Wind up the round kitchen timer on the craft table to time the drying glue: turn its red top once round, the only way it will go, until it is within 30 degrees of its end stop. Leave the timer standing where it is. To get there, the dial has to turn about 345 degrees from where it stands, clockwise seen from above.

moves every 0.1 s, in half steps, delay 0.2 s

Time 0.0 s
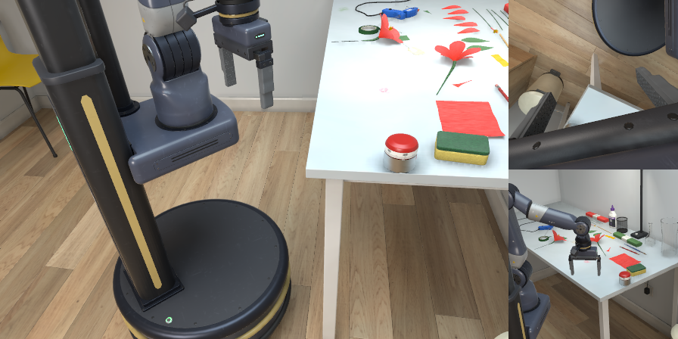C537 R487576410499600500445499584110e443483473

hold
R513502500500492500500
R531504500500478500500
R555510499500462500500
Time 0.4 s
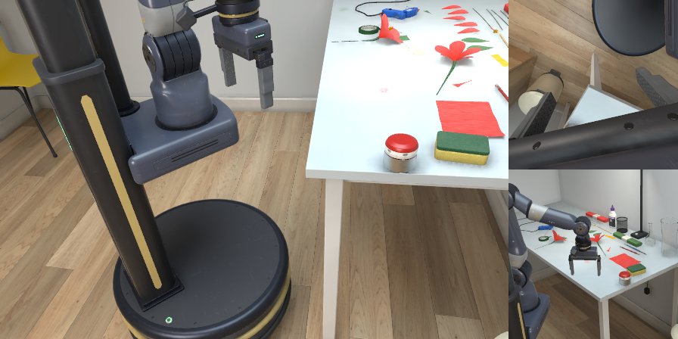C537 R488576410499600500443499582110e444483472

R577514501500448500500
R594516499500436500500
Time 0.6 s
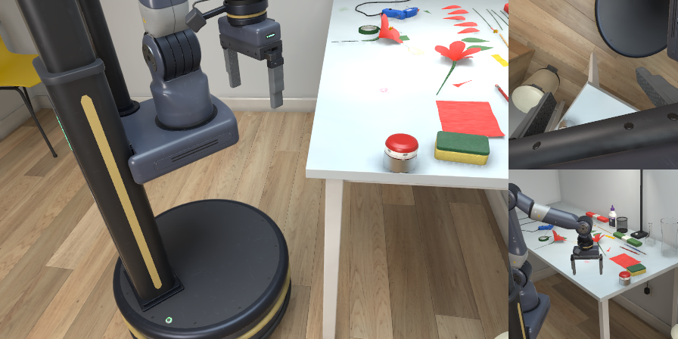C537 R494577410499600500432499573110e446483469

R607520500501426498500
R611524501501422498500
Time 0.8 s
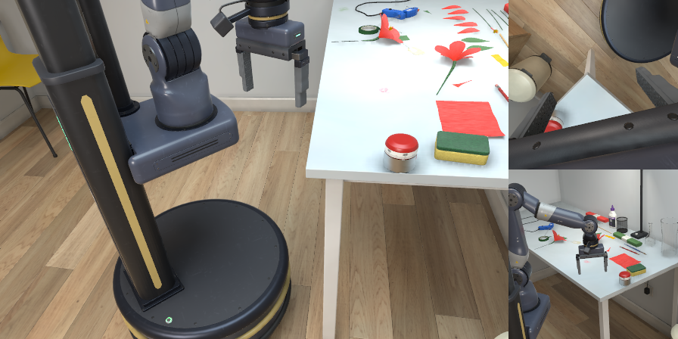C537 R504579410498600500417499555110e452484464

R614526500501420498500
R612528499500420497500
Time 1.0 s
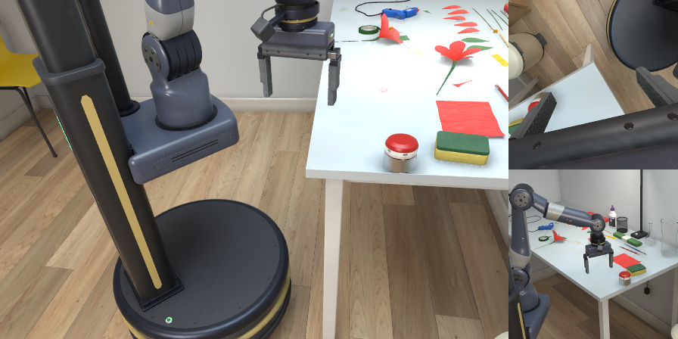C537 R516582410498600500404498528110e459486459

R609532499500420497500
R607536500500422497500
